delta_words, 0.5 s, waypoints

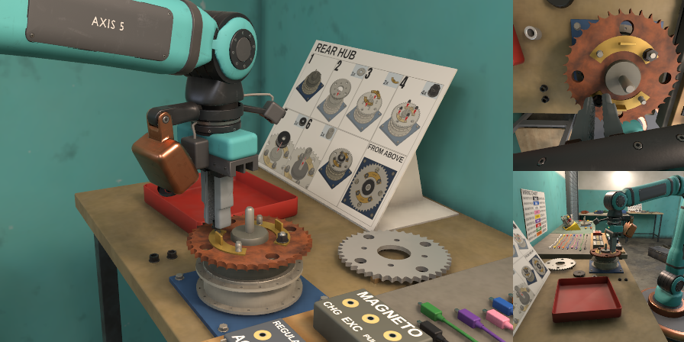R -50 328 783, 0 100 0, 67 0 -74, 12. Base. Camera 438, 0 32 95, 100 0 0

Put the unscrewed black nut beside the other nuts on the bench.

R left 13 up 22 away 29 cw 40 close 12 B499499500
